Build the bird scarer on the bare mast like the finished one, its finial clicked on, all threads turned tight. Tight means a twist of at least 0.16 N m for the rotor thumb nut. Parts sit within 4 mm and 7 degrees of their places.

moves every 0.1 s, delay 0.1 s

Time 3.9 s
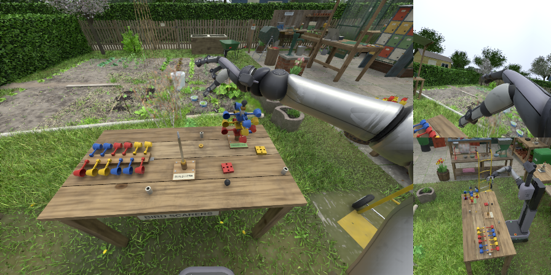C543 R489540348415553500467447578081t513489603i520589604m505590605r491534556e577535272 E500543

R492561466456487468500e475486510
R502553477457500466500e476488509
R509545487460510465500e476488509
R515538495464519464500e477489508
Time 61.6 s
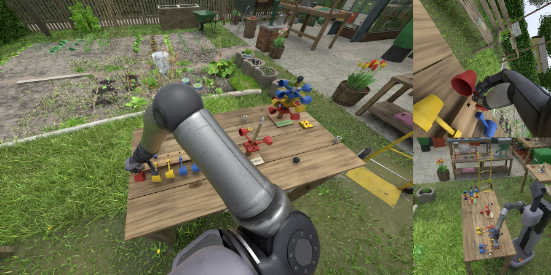C550 R420639320494597522404500473001t513532604i520546605m506546605r492535547e484536298 E467550

R521476503499501500500e518478497
R539473506
R559472509498501500500
R572473511497501501500
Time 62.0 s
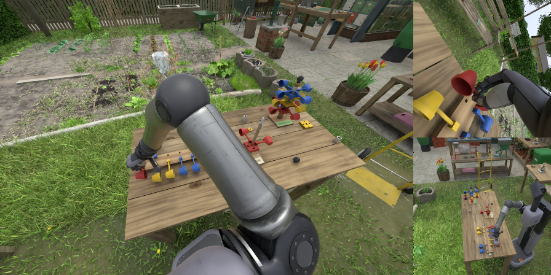C550 R430631322494597521403500474001t513532604i520546605m506546605r492536546e491528297 E467550

R581475510497501501500
R584479509496501501500e556472500
R586482507e555476497
R587485505496501500500e553480495
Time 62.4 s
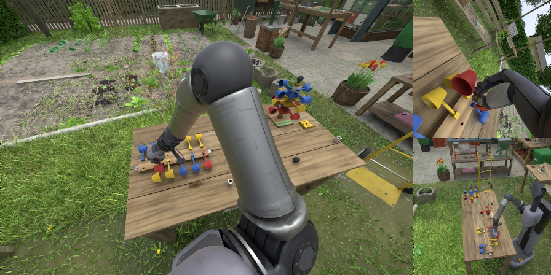C550 R455623326493598518403497475001t513532604i520546605m506546605r492536546e508519297 E467550

R588488504497501500500e549483492
R589491502496501500500
R589494501
R589496501496501500500
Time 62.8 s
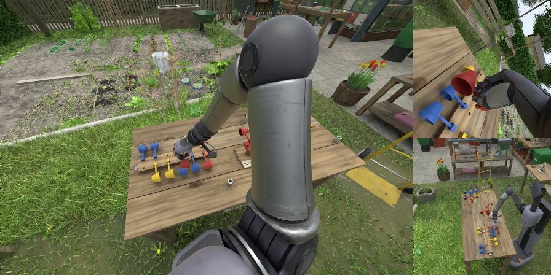C550 R479620327492598516403496476001t513532604i520546605m506546605r492536546e523514295 E467550

R589498501e534498496
R590499502496501500500e530501500
R590500502496500500500e519505506
R591501503e506511514
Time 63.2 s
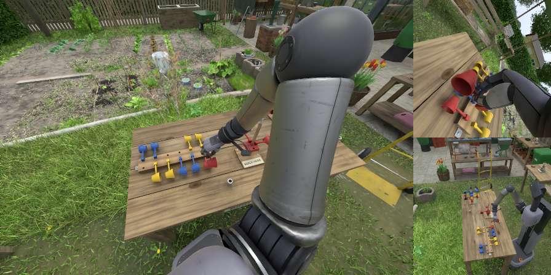C550 R509620328491599512403493477001t513532604i520546605m506546605r492536546e533514294 E467550

R590501505497499499500
R590500508497499499500
R589498511496498499500
R585498514496497499500
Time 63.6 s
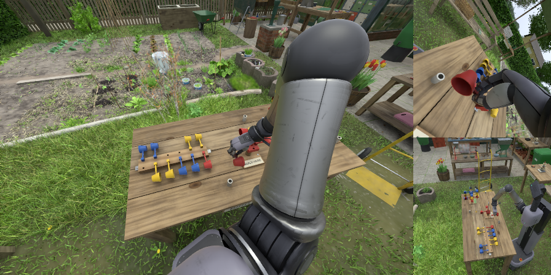C550 R533620329490599509403492477001t513532604i520546605m506546605r492536546e537519300 E467550

R570503517496497499500
R552509519e529530518
R530514519
R515516517
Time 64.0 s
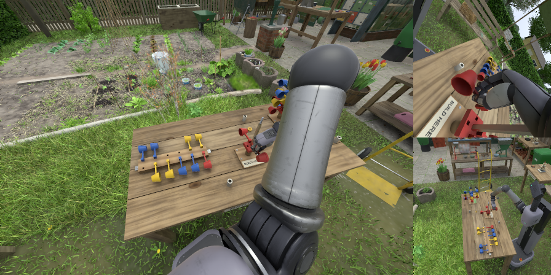C550 R554622334490599505404491474001t513532604i520546605m506546605r492536546e546528306 E467550

R505512512
R501507506500500500500
hold
Ri498493497m499493497
